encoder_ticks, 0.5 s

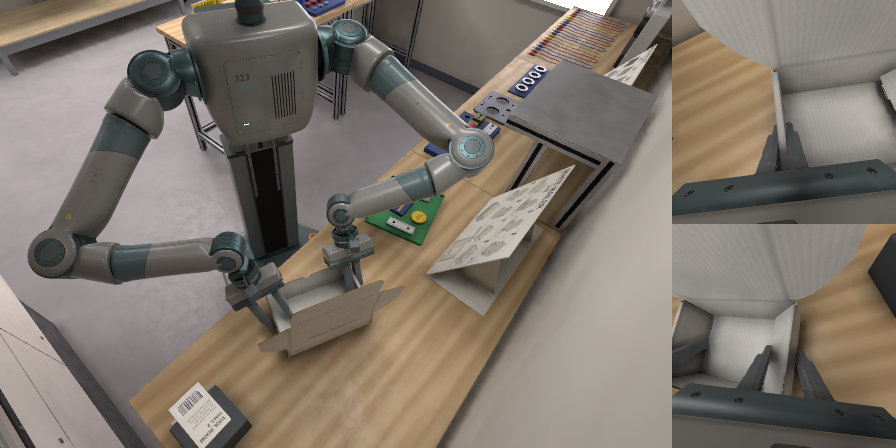R joints 53 45 -75 123 -135 71 -102, 553 -139 44, 37 27 -89, 1 -96 -29, 46. L joints 78 25 -116 121 -147 80 -68, 550 80 19, 52 0 -86, 1 -100 0, 9. Torso joints 797. Base. Camera 943 -199 954, -54 28 -79, 40 91 4
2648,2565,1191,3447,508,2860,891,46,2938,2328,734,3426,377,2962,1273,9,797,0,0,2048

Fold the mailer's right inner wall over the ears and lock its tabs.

2664,2485,1097,3470,316,3062,955,24,2931,2325,730,3414,383,2953,1268,4,796,0,0,2048
